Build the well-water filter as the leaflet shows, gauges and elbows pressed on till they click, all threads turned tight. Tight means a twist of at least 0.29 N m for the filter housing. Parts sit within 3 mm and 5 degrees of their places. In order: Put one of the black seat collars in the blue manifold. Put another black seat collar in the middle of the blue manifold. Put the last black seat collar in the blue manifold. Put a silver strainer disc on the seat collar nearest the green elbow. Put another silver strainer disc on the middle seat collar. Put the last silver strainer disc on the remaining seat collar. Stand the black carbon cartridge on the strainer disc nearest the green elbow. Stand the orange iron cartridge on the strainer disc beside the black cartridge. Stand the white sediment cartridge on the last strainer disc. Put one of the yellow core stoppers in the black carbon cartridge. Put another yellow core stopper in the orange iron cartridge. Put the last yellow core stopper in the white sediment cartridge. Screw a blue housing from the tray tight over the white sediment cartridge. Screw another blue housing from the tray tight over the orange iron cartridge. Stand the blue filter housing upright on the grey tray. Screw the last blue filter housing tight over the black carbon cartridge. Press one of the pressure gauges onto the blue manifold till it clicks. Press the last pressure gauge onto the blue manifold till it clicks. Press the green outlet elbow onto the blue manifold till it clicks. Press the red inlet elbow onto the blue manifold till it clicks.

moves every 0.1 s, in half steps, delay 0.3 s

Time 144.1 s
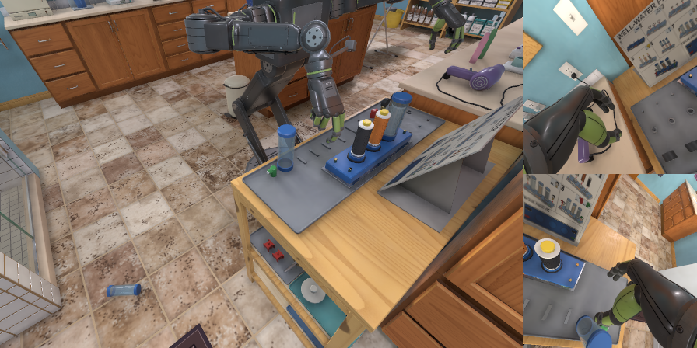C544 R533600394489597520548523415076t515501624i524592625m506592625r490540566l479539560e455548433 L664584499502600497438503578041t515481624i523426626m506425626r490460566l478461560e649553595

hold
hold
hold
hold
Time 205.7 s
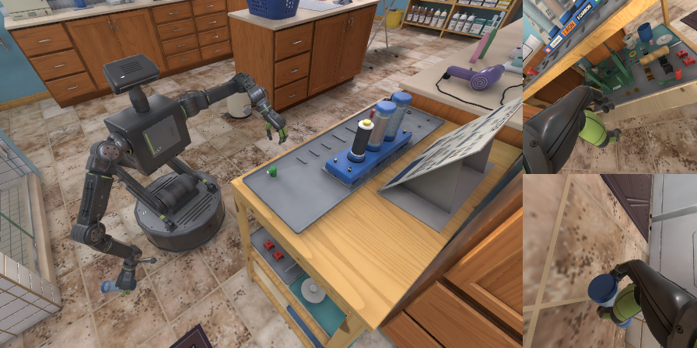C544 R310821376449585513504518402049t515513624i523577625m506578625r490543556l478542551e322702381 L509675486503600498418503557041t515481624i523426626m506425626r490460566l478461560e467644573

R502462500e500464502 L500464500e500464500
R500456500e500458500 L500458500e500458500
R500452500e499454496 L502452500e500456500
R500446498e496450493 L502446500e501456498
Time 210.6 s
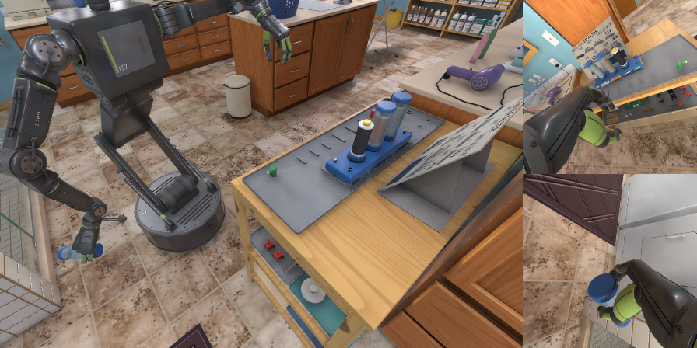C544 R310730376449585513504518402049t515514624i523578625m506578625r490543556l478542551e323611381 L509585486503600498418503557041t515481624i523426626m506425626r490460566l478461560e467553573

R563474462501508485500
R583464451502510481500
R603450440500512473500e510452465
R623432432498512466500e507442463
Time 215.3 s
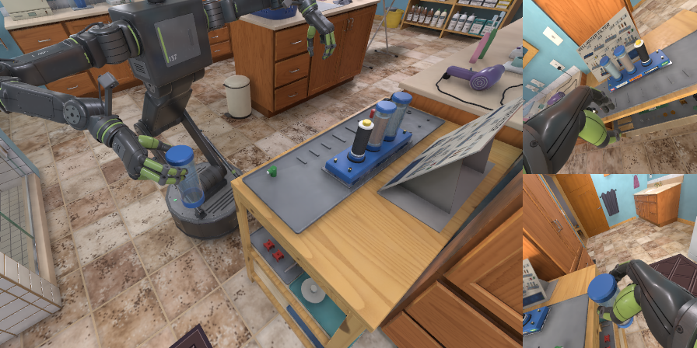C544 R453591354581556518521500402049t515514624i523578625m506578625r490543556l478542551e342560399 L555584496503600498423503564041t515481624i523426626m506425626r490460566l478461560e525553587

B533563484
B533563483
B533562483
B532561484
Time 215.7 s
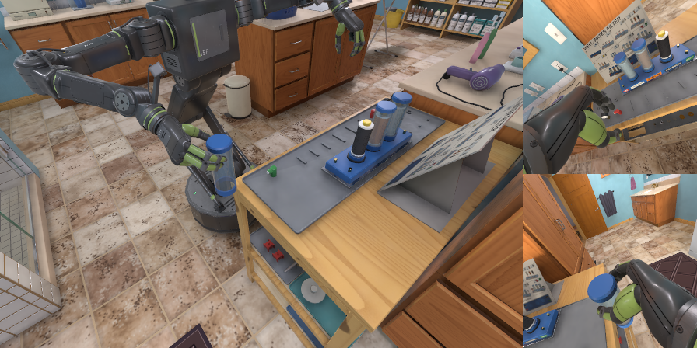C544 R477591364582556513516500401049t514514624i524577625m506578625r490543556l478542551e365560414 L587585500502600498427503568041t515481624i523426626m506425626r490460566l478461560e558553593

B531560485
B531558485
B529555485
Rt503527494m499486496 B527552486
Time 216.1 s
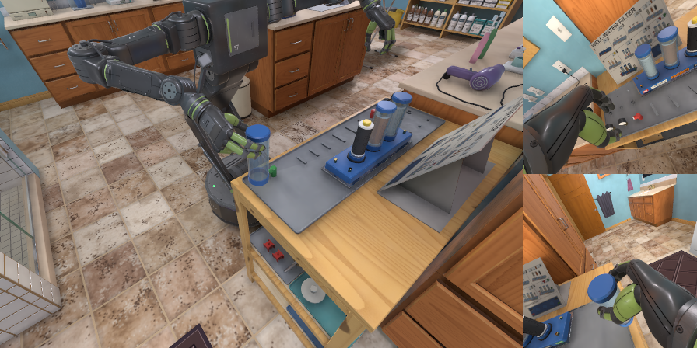C544 R496591372582556510511500401049t514514624i525577625m506578625r490543556l478542551e389560428 L611585503502600498430503571041t515481624i523426626m506425626r490460566l478461560e590553597

B525548488
B523544489
B521539490
B519535491
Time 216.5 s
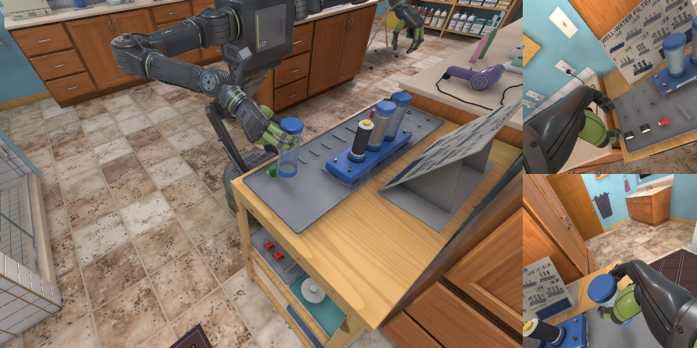C544 R515591378583556506507500400049t514514624i525577625m506578625r490543556l478542551e410560439 L636585504502600498433503574041t515481624i523426626m506425626r490460566l478461560e618553599

B516530492
R496498501t504527494 B512525493
B509519495
B507513497
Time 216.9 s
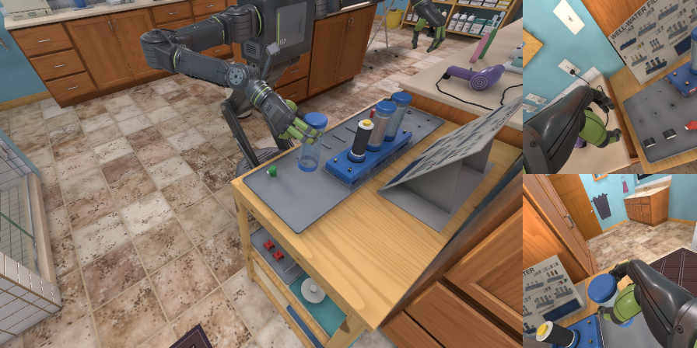C544 R530591383583556503503500400049t514514624i524577625m506578625r490543556l478542551e425560446 L656585504502600497436503577041t515481624i523426626m506425626r490460566l478461560e637553599

B504507498
hold
hold
hold
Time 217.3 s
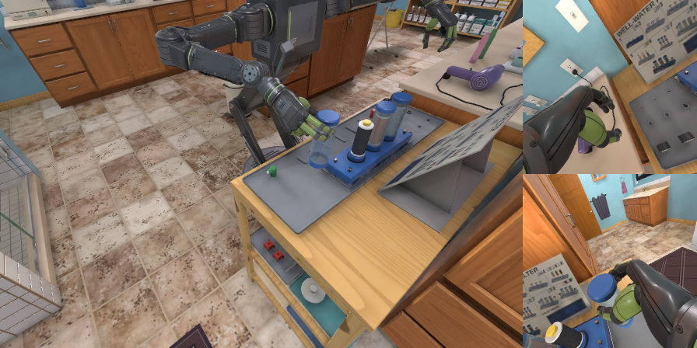C544 R535591384583556502502500400049t516514624i524578625m506578625r490543556l478542551e430560448 L662585505502600497437503577041t515481624i523426626m506425626r490460566l478461560e645553600

L500498502
hold
hold
hold
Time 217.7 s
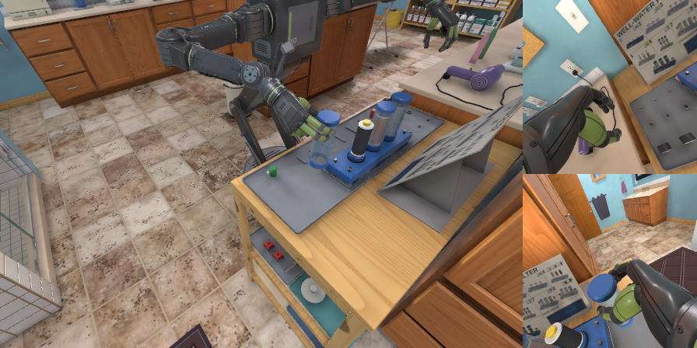C544 R534591384583556502502500400049t516514624i524578625m506578625r490543556l478542551e430560448 L661584504502600497437503577041t515481624i523426626m506425626r490460566l478461560e645553599

hold
R497518503
R497540503500500498500
R497554503499500496500
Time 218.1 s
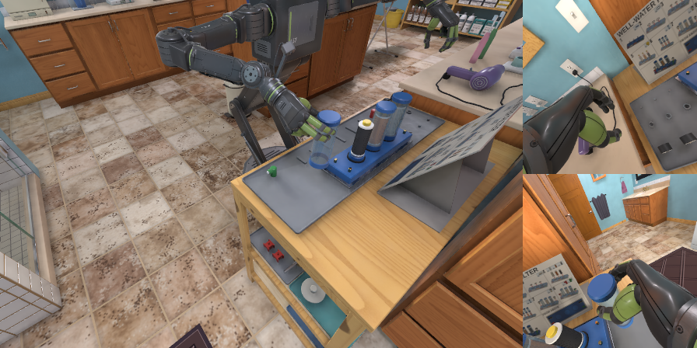C544 R534591384583556502502500400049t516514624i524578625m506578625r490543556l478542551e430560448 L662585504502600498437503577041t515481624i523426626m506425626r490460566l478461560e645553599

R497558503
R497562503500500498500
R497558503499500496500t501527494i498487498
R497542505
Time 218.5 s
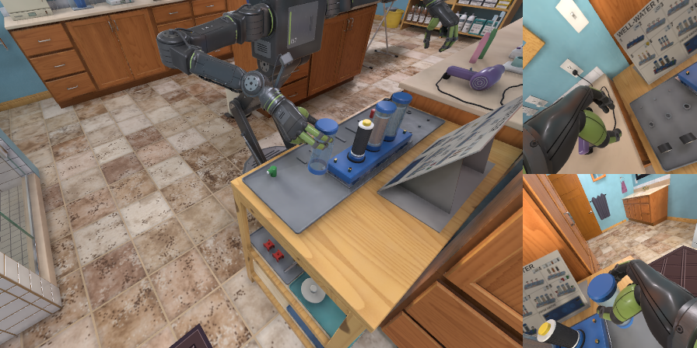C544 R534602384584554502502500400049t516514624i524578625m506578625r490543556l478542551e431562448 L661584504502600498437503577041t515481624i523426626m506425626r490460566l478461560e645553599

R497526505
R499516504
R499516502500500498500
R498516500
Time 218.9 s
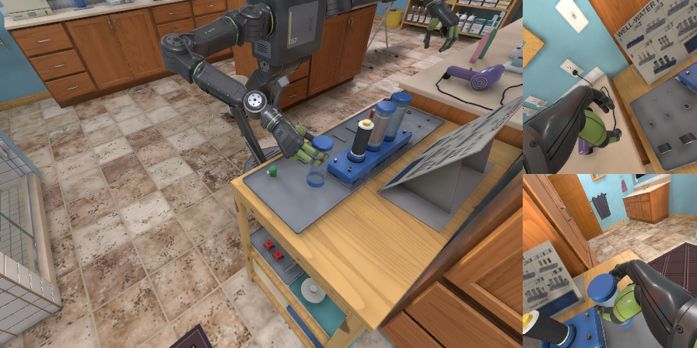C544 R533612384585553502503499400049t515514624i524578625m506578625r490543556l478542551e432565447 L661584504502600498437503577041t515481624i523426626m506425626r490460566l478461560e645553599

R497516503
R499512502
R499514502500502500500
R498510500
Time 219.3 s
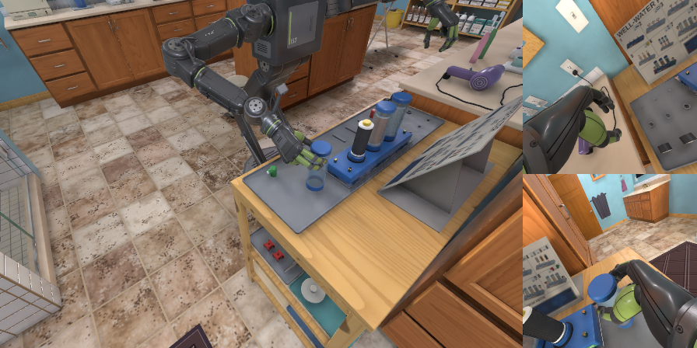C544 R533616385585553502503499400049t515514624i524578625m506578625r490543556l478542551e432569447 L661584504502600497437503577041t515481624i523426626m506425626r490460566l478461560e645553599

hold
hold
hold
Rt500514498i499493499m500493498
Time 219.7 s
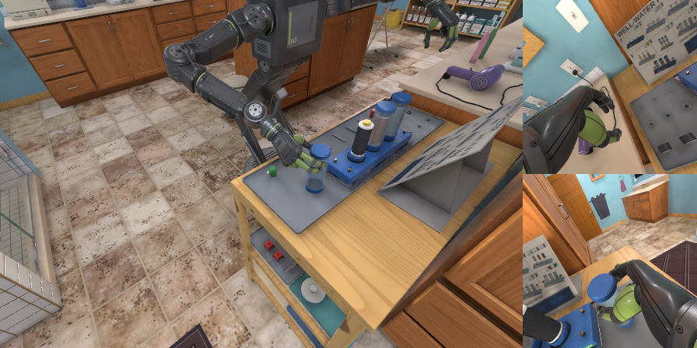C544 R533618384585552501502499400049t516514624i524578625m506578625r490543556l478542551e432571447 L661584504502600497437503577041t515481624i523426626m506425626r490460566l478461560e645553599

Rt499500500i500499500m500500501
Rt500498500i500502500m500502500
Rt500497500i500505500m500504500
Rt499492500i500511500m500511500r500499502l500499501
Rt499482499i500518500m500517500r501497503l501498505
Rt499485500i500514500r500498506l500499503
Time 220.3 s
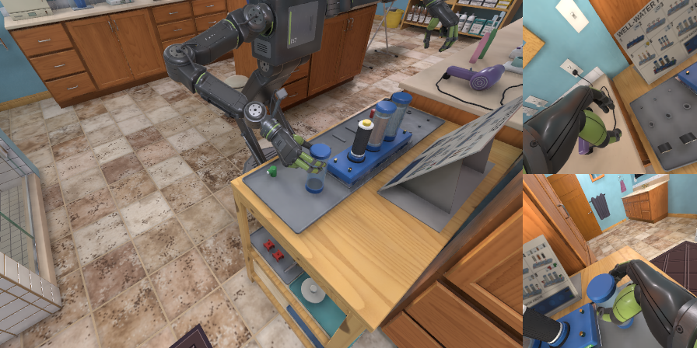C544 R533618384585553501502499400054t517510624i524579625m506579625r490543556l478542551e432571447 L661584504502600497437503577041t515481624i523426626m506425626r490460566l478461560e645553599

Rt500494500r500499504l501499505
Rl501499504
Rm500501500r500500502
Rr500500502l500500502
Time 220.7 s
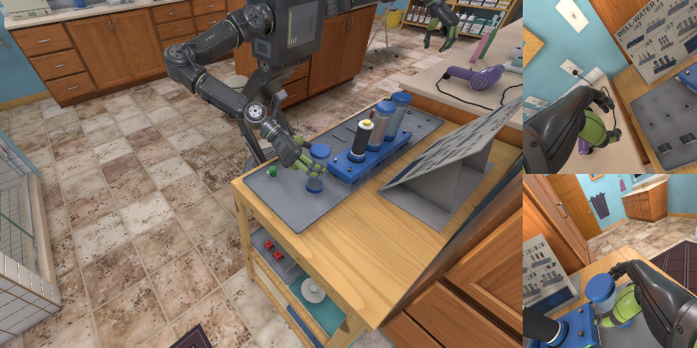C544 R533619384585553501502499400088t515494624i524597625m506596625r490540561l478540555e432571447 L661584504502600498437503577041t515481624i523426626m506425626r490460566l478461560e645553599

Rr500500502
Rr500500502l500500501
Rr500500502
hold
hold
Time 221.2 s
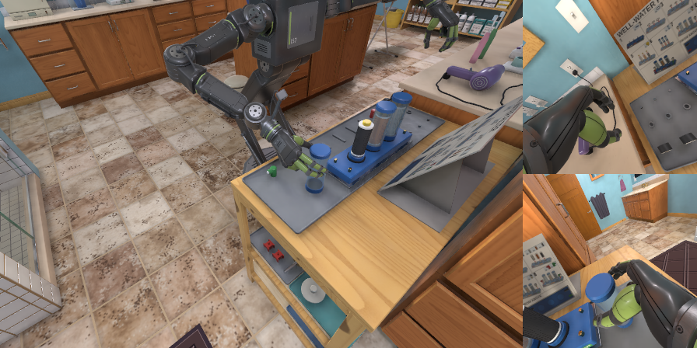C544 R533619384585553501502499400087t516496624i524598625m506597625r490540565l478539559e432571447 L661584504502600498437503577041t515481624i523426626m506425626r490460566l478461560e645553599

hold
hold
R499496502
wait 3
R499480502t500505501i500498500m500498500
R499464502t500510501i499496501m500496500r500501499l501500499e495490503
R499458502t500504500i500499500m500498500r500501500l501500500
R499462502t499498500r500500501
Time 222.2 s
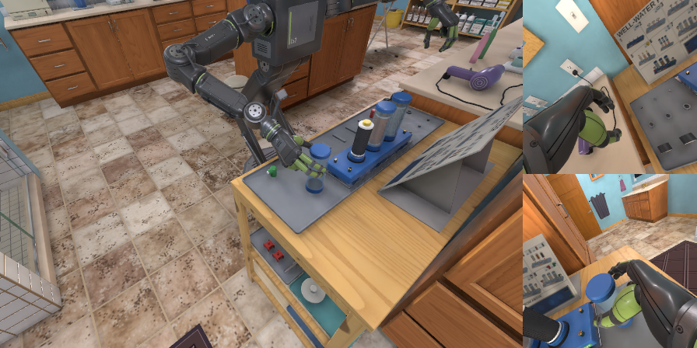C544 R533617384585553501502499400085t516497624i524597625m506597625r490540566l478539559e432570448 L661584504502600498437503577041t515481624i523426626m506425626r490460566l478461560e645553599

R500462502i500500499m500501500
R500462502
R498452500
R498444500
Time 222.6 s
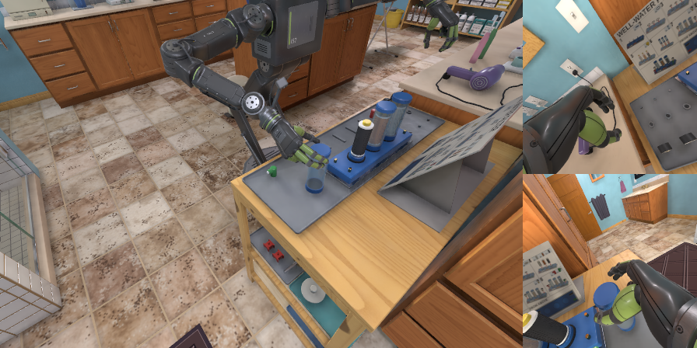C544 R533608385585553501502499400081t515499625i524595625m506595625r490540566l479539559e431567448 L661584504502600497437503577041t515481624i523426626m506425626r490460566l478461560e645553599

R500452500498494509500
R502466500498490517500
R504480501498486523500
R506490501497482530500
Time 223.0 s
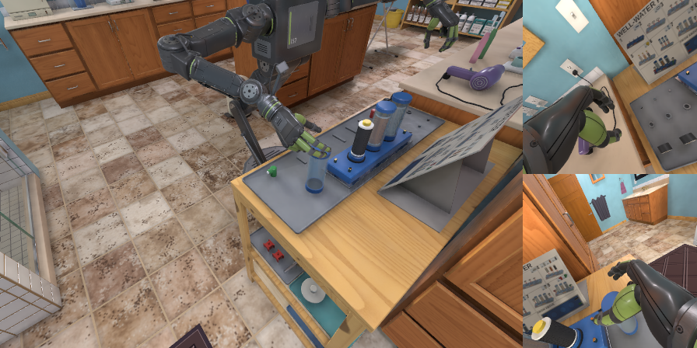C544 R533598384582557503505499400081t515498625i524595625m506595625r490540566l479539559e430564449 L661584504502600497437503577041t515481624i523426626m506425626r490460566l478461560e645553599

R507494502496480532500
R505494503495482530500
R504492501497482530500
R506492501497482532500
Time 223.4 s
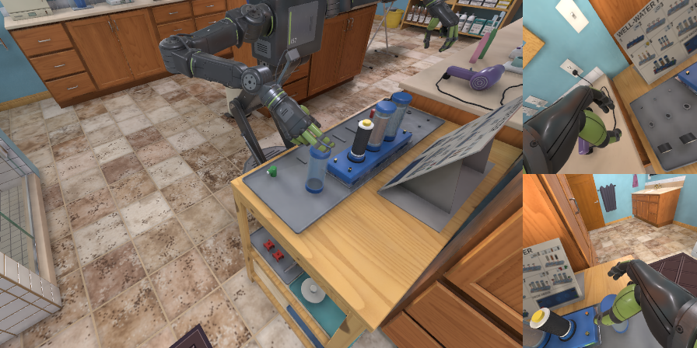C544 R533597384567573512518499402081t515498625i524595625m506595625r490540566l479539559e433565446 L661584504502600498437503577041t515481624i523426626m506425626r490460566l478461560e645553599

R506494501496482532500
R507494502496482532500
R505494503497482532500
R505494503497482532500
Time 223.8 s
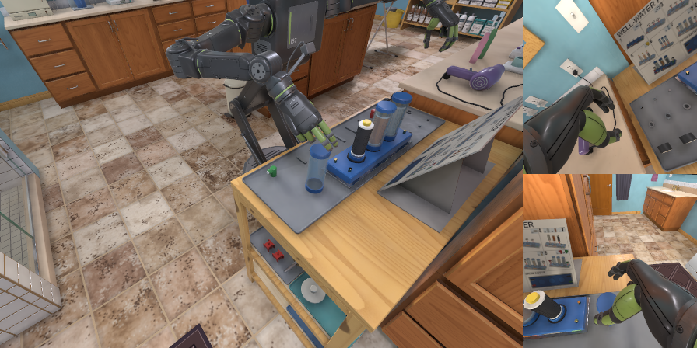C544 R534597384546587518531503405081t515498625i524595625m506595625r490540566l479539559e440567441 L661584504502600498437503577041t515481624i523426626m506425626r490460566l478461560e645553599

R506496501496482532500
R506496501495482530500
R507496502497482530500
R505496503497482532500
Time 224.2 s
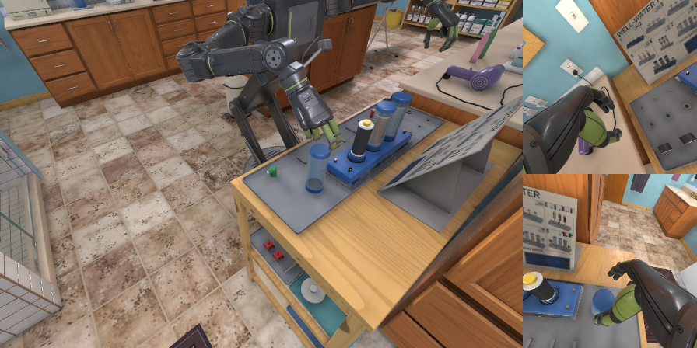C544 R534597385524595521541509409081t515498625i524595625m506595625r490540566l479539559e449567435 L661584504502600498437503577041t515481624i523426626m506425626r490460566l478461560e645553599

R505496503496482532500
R505498503495484530500
R505510503497488519500
R503520503498494509500
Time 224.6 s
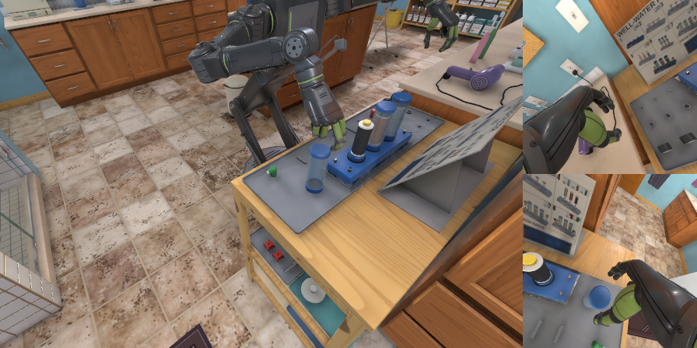C544 R534597385499598520550518416081t515498625i524595625m506595625r490540566l479539559e459566431 L662584504502600498437503577041t515481624i523426626m506425626r490460566l478461560e645553599

R498516500
R498504500500500500500
hold
hold
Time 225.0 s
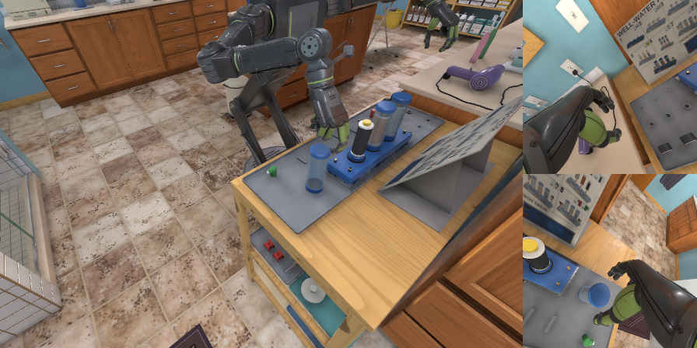C544 R535600385488598518553522418081t515498625i524595625m506595625r490540566l479539559e463566430 L662584504502600497437503577041t515481624i523426626m506425626r490460566l478461560e645553600

hold
R499498502
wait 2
R500500502t500503499i500498500m500497500
Re502496500
Rt501500500i500497501m500498500
Rt500501500i500499500
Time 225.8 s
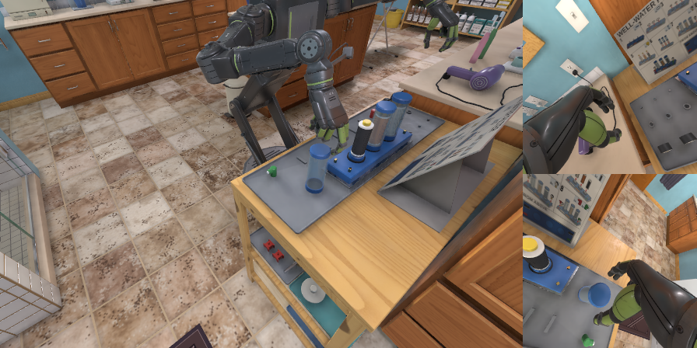C544 R535600385488598519553522418080t515499625i524594625m506595625r490540566l479539559e463566430 L661584504502600497437503577041t515481624i523426626m506425626r490460566l478461560e645553599

Rt500501500
R498498500t500501500
hold
hold
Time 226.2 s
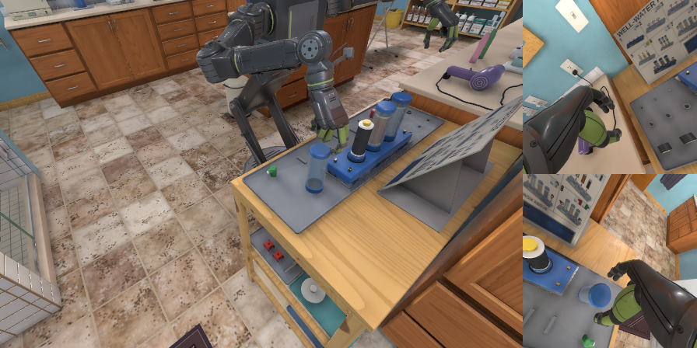C544 R535601385488598519553522418076t515502624i524592625m506593625r490540566l479539559e463566430 L661585504502600498437503577041t515481624i523426626m506425626r490460566l478461560e645552600

R496520501500500502500
R494542499
R494550499
R494546499
R496532501
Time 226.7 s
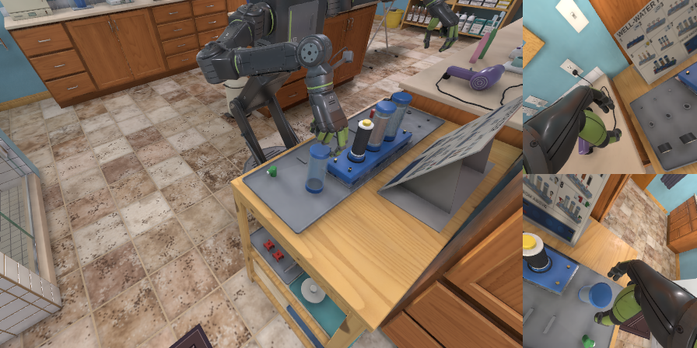C544 R534607384487597519553523418076t515501624i524592625m506593625r490540566l479539559e462567430 L662584504502600497437503577041t515481624i523426626m506425626r490460566l478461560e645552600

R499516502
R500506502
hold
hold
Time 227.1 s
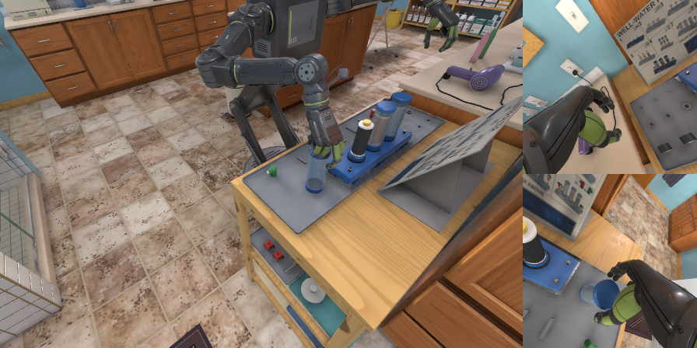C544 R534613384487597519553523418076t515501624i524592625m506593625r490540566l479539559e461570431 L661584504502600497437503577041t515481624i523426626m506425626r490460566l478461560e645552600

hold
R499496502500498500500t500512500i500486500m500488500
hold
Rt500511500i500487500m500488500
R498498500t500497500i500499500m500495500
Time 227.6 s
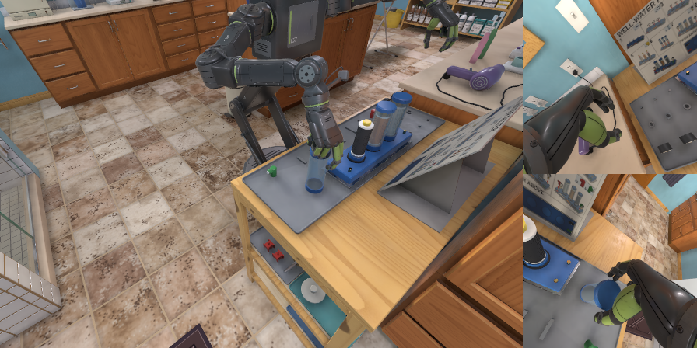C544 R534613384487597519553523419070t515504625i524588625m506589625r490540566l479539559e461570431 L662584504502600497437503577041t515481624i523426626m506425626r490460566l478461560e645552600

R498498500500502500500i500501500m500495500
R499496502t500504500i500498500m500499500
R503478505t501514499i500494500m500496499r500500498l500500498
R508456508500496500500t501521498i499490499m500492498r500500497
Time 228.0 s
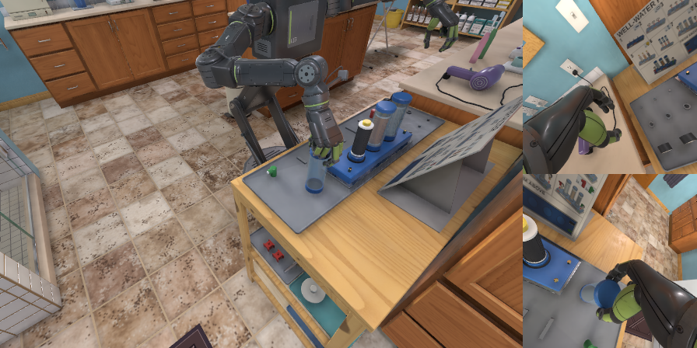C544 R534613384487597519553523418056t515508625i524580625m506578625r490540566l479539559e461570431 L662584504502600497437503577041t515481624i523426626m506425626r490460566l478461560e645552600

R522436515500492500500t501519498i499489499m500490497r500500497l500500497
R537422524500488500500t501520497i499487498m500487497r500500497
R544414528500486500500r500500497l501500498
R545414530500486500500r500500497l501501498
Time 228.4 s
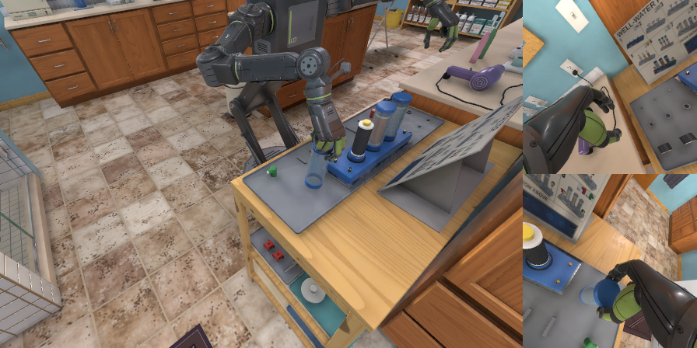C544 R536605386487597519555523420051t515512625i524579625m506578625r490540563l479540557e463567430 L661584504502600498437503577041t515481624i523426626m506425626r490460566l478461560e645552600

R543414531500486500500t501521497m500489497r500500497l500501498
R543414531500486500500
R545412530500484500500r500501497l500500498
R545416530500484500500
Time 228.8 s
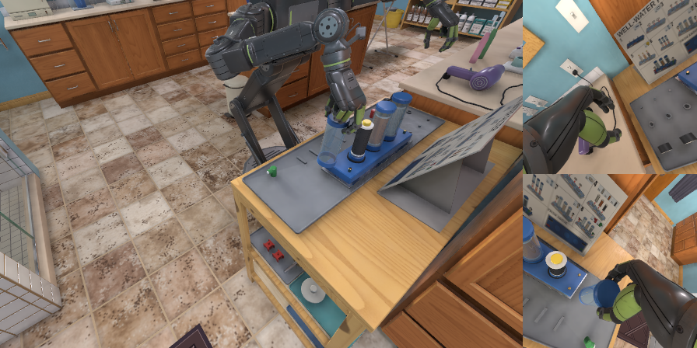C544 R546587392485597517564523426050t515512624i524578625m506577625r490540560l479540554e473561428 L662585504502600498437503577041t515481624i523426626m506425626r490460566l478461560e645552600

R550422535500484500500l500501498
R555434540500482500500
R562460542498480500500r499501499l500501499
R566484543498478500500
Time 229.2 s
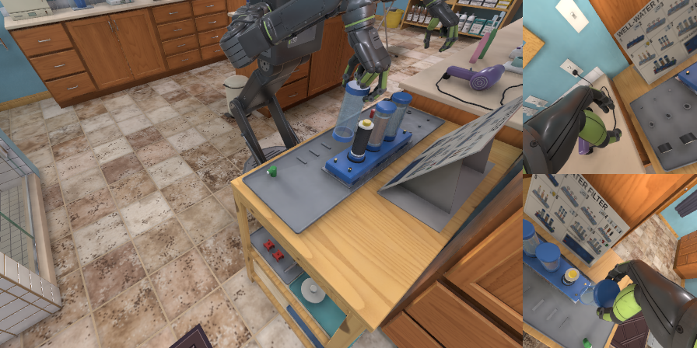C544 R559568399483597515573523436050t515512624i524578625m506577625r490541557l478541552e485552427 L662584504502600498437503577041t515481624i523426626m506425626r490460566l478461560e645552600

R552496535500482500500 L498498500
R535498524500488500500t502521497r500502499
R515498513
hold
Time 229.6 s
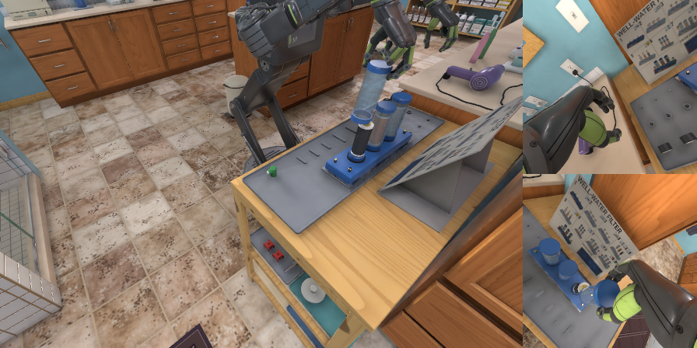C544 R571564407480597512581523446050t515512624i524578625m506577625r490541556l478542551e497548428 L662585504502600497437503577041t515481624i523426626m506425626r490460566l478461560e645552600

hold
hold
hold
hold
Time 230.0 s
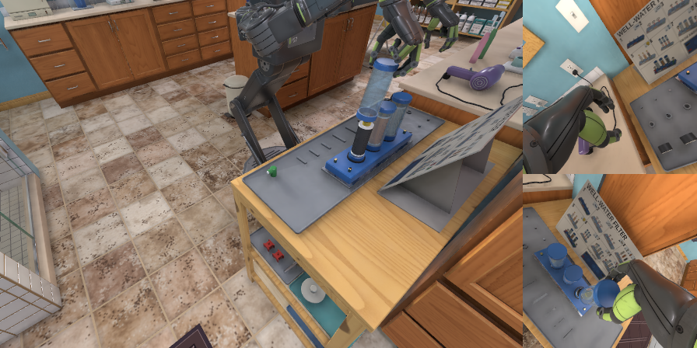C544 R573564408480597512582523448050t515512625i524578625m506577625r490543556l478542551e499547429 L662585504502600497437503577041t515481624i523426626m506425626r490460566l478461560e645552600

hold
hold
hold
R494498499
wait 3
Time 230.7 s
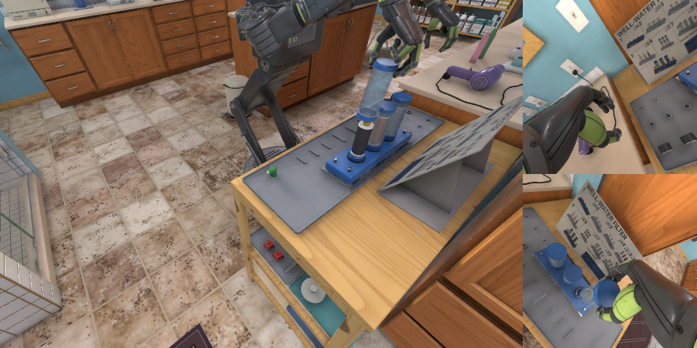C544 R573564408480597512582523448050t515512625i524578625m506577625r490543556l478542551e498548429 L662585504502600497437503577041t515481624i523426626m506425626r490460566l478461560e645552600

R493502496500500492500
R487508491499500486500
R488522493500500490500
R493536498
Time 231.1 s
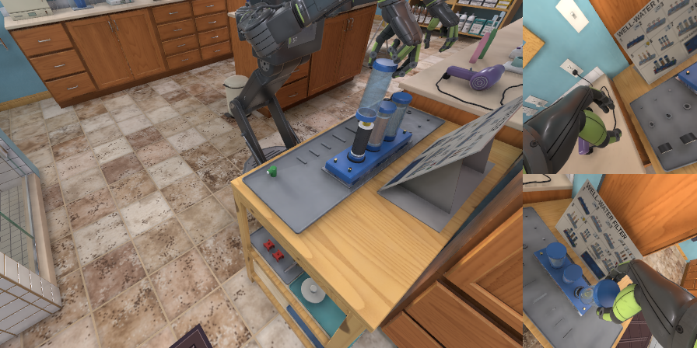C544 R573565408482598512583521448050t516512625i524578625m506577625r490543556l478542551e497548428 L662585504502600497437503577041t515481624i523426626m506425626r490460566l478461560e645552600

R498554500
R498566500
R498578500
R498584500
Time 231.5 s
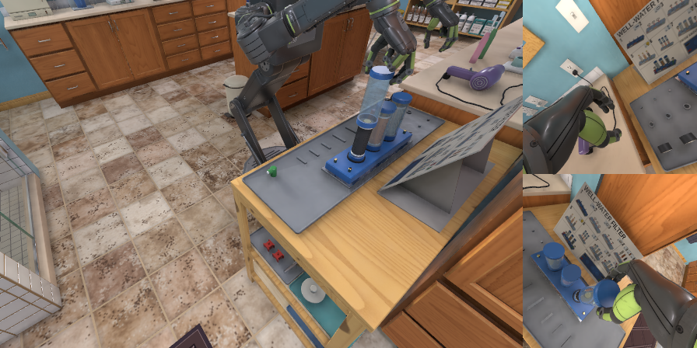C544 R572573407486598511584517448050t516512625i524578625m506577625r490543556l478542551e492554427 L662584504502600497437503577041t515481624i523426626m506425626r490460566l478461560e645552600

R496574501
R496556501
R499538502
R498524500
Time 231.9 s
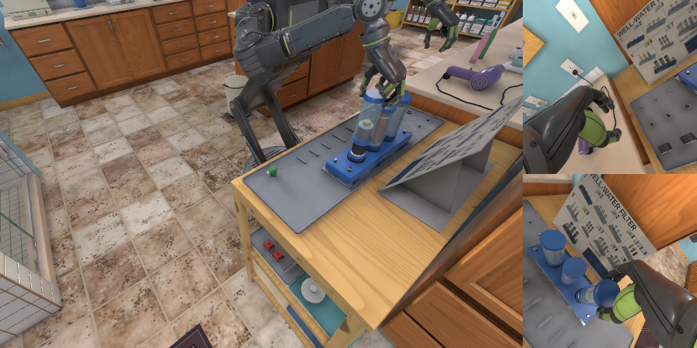C544 R571591406486598511584518448050t516512625i524578625m506577625r490543556l478542551e488563427 L662585504502600497437503577041t515481624i523426626m506425626r490460566l478461560e645552600

R498518500
R498516500
R498510500
hold
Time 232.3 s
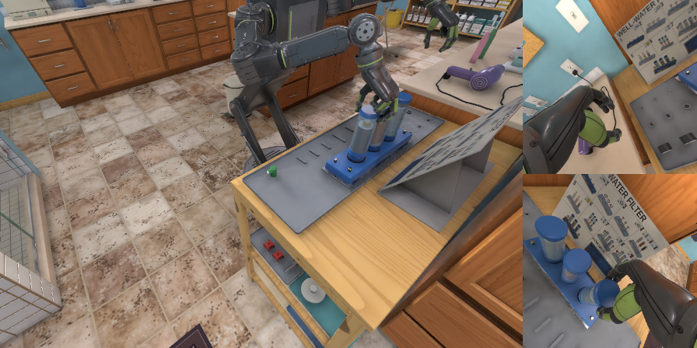C544 R572598406486598511584517448050t516512625i524578625m506577625r490543556l478542551e487567427 L662585504502600497437503577041t515481624i523426626m506425626r490460566l478461560e645552600

hold
hold
R496502499500518500500
R496502499500540500500
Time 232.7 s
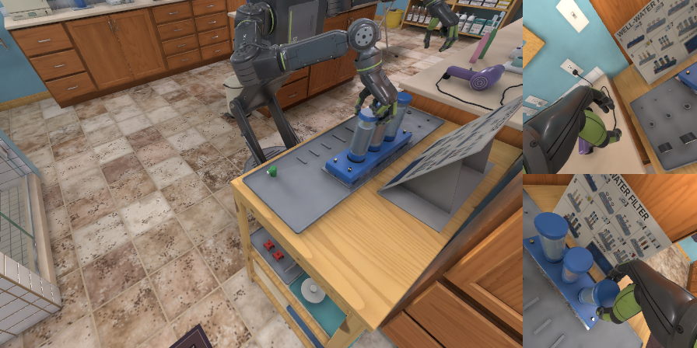C544 R572599407487598511584517448050t516511624i524577625m507576625r490543556l478542551e487567427 L662585504502600497437503577041t515481624i523426626m506425626r490460566l478461560e645552600

R494502499500564500500
R493502498500582500500
R491502498500598500500
R491502498500608500500t501522497m499491498
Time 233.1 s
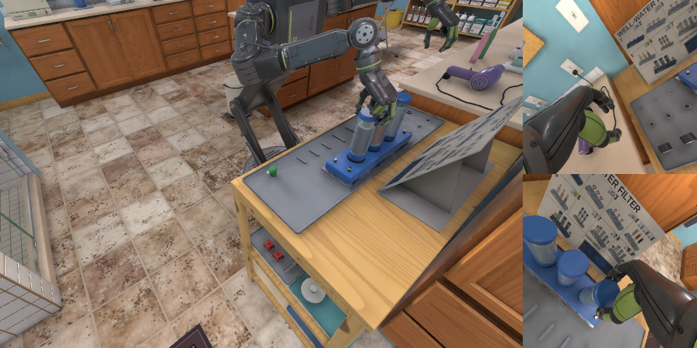C544 R572599407490598515566517427050t515511624i524577625m507576625r490543556l478542551e487567427 L662585504502600497437503577041t515481624i523426626m506425626r490460566l478461560e645552600

R492502500500612500500e555484505
R490502500500614500500e555452505
R490500500498614500500e554426509 Le500500498
R488500501499614502500e556422517
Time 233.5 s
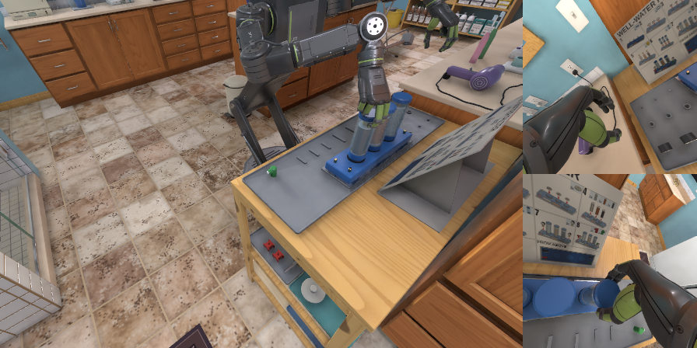C544 R571599407504598518495518402050t514511624i524577625m506576625r490543556l478542551e496564428 L662585504502600497437503577041t515481624i523426626m506425626r490460566l478461560e645552599

R488500501500614500500t504523497m500491498e562426524
R490498500500614500500e565430531
R490498500500614500500e564442536
R490496500498614500500e562460536
